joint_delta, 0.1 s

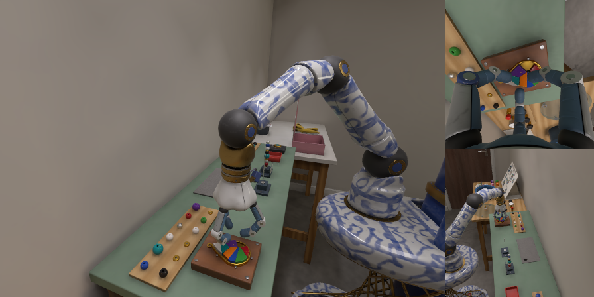R joints -15 38 36 84 -23 66 -72, 469 325 61, 1 0 -100, -60 80 0, 29, tips 0 -22 132, 20 11 133, -20 11 133. Torso joints 504. Base. Camera 397 710 405, 24 -92 -32, -97 -25 1

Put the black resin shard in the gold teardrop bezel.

R507487501510505491506497t500502500i498499499m502499499 B500500500
